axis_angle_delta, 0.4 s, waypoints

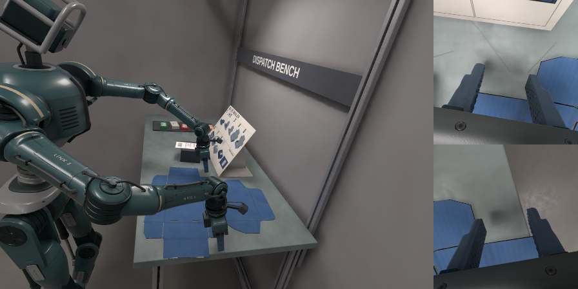R 617 -236 34, 20 -3 -98, 1 -100 4, 50. L 620 238 35, 20 2 -98, 0 -100 -2, 50. Base. Camera 442 -797 648, 19 89 -41, 98 -14 14

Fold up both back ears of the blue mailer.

right position: 0.0 0.1 -2.1
left position: 0.0 -0.1 -2.3
base: 0.0 0.0 0.0
